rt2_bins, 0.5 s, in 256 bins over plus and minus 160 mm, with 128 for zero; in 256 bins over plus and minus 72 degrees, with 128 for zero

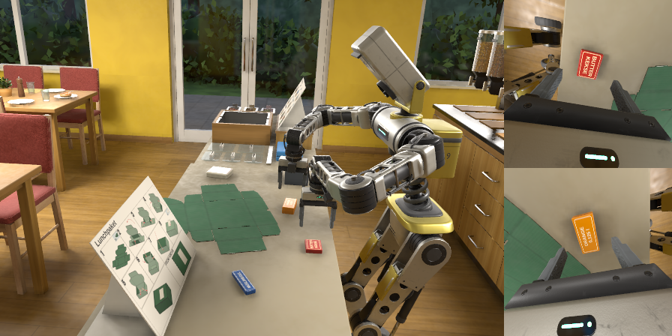R 383 -202 99, 1 0 -100, -97 24 -1, 83. L 330 109 97, 0 0 -100, 100 -7 0, 90. Base. Camera 577 1403 762, -2 -94 -34, -100 1 3

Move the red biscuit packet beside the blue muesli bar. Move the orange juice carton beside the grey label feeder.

0 132 127 71 128 128 129 63 131 129 71 128 128 128 46 128 128 128
